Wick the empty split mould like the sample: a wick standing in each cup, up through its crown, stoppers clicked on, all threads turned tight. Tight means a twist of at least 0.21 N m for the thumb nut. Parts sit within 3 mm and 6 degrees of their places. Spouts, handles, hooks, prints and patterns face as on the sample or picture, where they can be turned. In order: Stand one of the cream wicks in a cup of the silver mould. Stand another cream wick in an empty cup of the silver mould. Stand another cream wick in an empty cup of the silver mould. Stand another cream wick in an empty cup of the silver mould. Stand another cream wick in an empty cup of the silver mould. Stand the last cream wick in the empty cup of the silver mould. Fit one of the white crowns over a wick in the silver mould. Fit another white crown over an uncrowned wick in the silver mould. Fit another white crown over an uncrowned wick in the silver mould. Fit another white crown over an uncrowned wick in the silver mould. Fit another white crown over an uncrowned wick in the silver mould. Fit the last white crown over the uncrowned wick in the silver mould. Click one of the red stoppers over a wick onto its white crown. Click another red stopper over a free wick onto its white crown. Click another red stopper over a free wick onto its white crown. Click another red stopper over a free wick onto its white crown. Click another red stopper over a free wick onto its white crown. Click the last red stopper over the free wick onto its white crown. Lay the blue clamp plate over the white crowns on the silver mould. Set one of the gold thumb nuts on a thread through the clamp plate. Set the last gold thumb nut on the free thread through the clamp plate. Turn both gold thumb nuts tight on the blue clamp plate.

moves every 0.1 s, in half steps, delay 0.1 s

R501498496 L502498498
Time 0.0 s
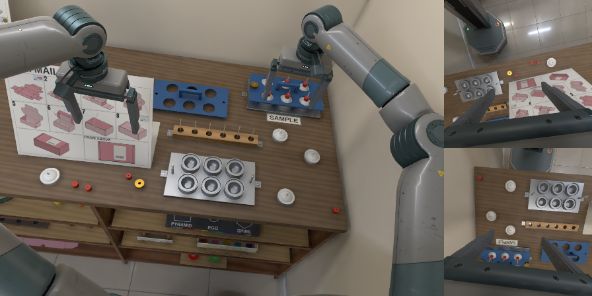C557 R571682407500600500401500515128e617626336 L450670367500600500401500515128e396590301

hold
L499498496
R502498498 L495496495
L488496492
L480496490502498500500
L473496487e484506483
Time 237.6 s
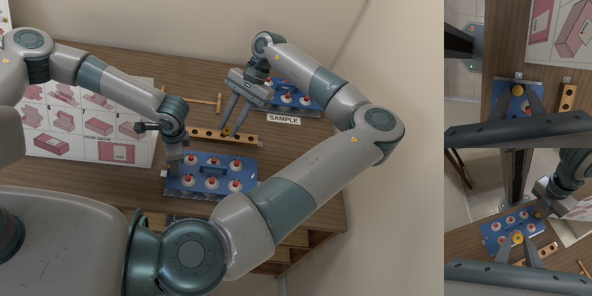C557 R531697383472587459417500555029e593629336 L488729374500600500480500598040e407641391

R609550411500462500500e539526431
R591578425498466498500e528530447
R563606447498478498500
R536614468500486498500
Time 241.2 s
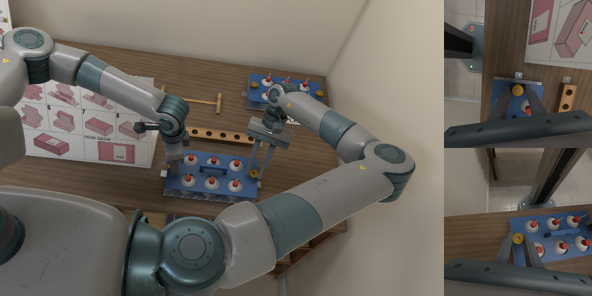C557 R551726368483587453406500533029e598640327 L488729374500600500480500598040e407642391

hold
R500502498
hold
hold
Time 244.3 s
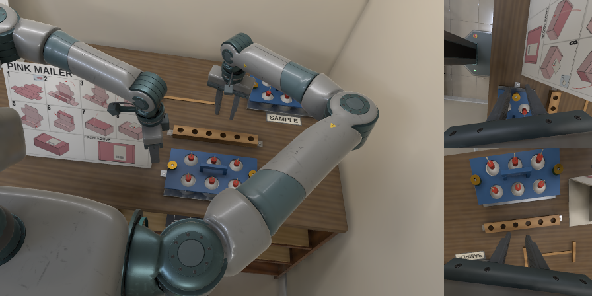C557 R527713416500600500406500533040e581631351 L474713374500600500480500598040e393630393

hold
hold
hold
B497500496
B489499482
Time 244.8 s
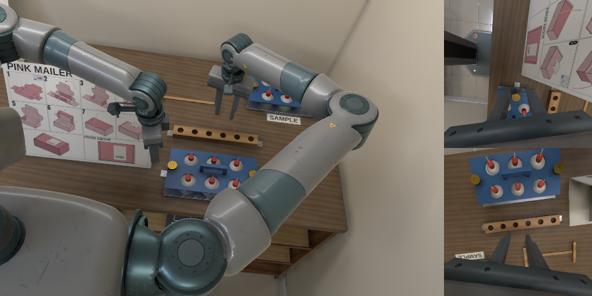C557 R527713416500600500406500534040e581631350 L475713374500600500481500598040e394630393

B478498464
B469497449
B464497441
B463497440
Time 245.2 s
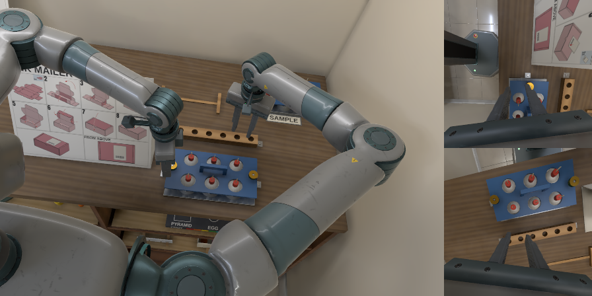C557 R547713390500600500411500546040e592631318 L489712356500600500494500600040e412630387

B468497447
B477498461
B489500480
hold
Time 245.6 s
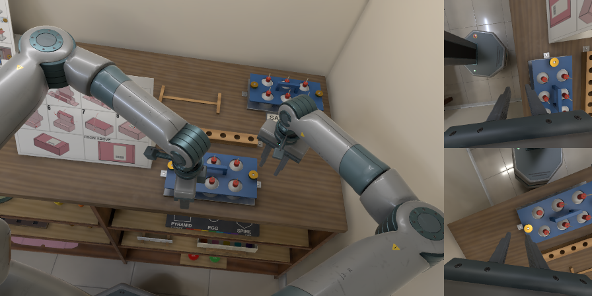C557 R561712365500600501417499556040e597631291 L500712339500600501506499600040e426630379

hold
hold
hold
hold
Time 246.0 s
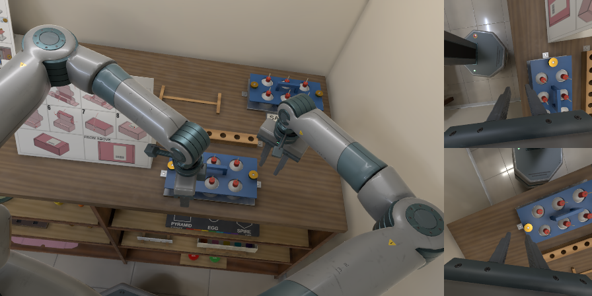C557 R561713368500600500417500556040e596631291 L499713341500600500506500600040e426630379

hold
hold
hold
hold
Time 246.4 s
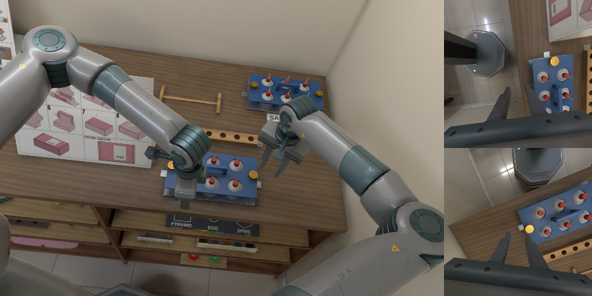C557 R561713367500600500417500556040e597631290 L500712340500600500506500600040e426630379

hold
hold
hold
hold
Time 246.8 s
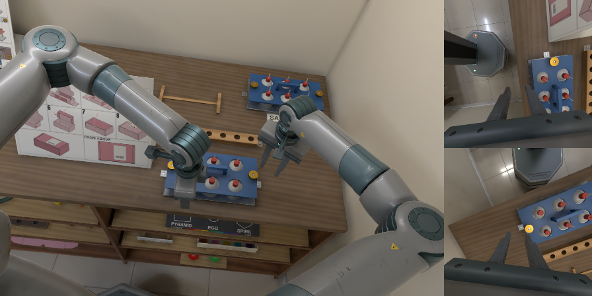C557 R561713367500600500417500556040e597631291 L500713340500600500506500600040e426630379

R488498500 L495488505
R474504503 L493480514
R454524507 L483472538
R439546510 L471474567
